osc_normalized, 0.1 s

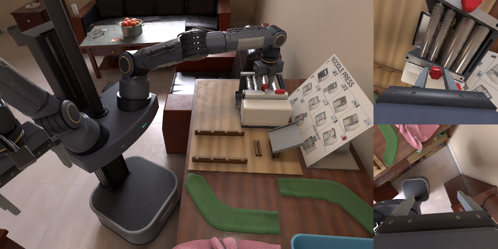R 364 -406 394, 0 0 -100, 0 -100 0, 110. L 583 432 171, 0 -1 -100, 72 69 0, 38. Base. Camera 766 -461 786, -41 59 -69, 85 52 -6

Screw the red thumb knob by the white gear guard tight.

[0.000, 0.000, 0.000, 0.000, 0.000, 0.000, -1.00, 0.000, 0.000, 0.000, -0.010, 0.005, 0.331, 0.31, 0.000, 0.000, 0.000]
